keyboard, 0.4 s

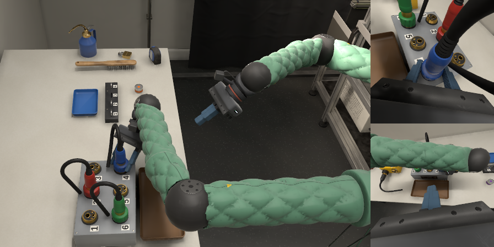R 110 873 886, -72 64 -26, -34 0 94, 0. L -131 1079 869, -37 64 -67, -87 0 48, 49. Camera 1183, 5 71 70, 100 -8 0

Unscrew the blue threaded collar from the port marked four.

L> a2 w5 e7 z10
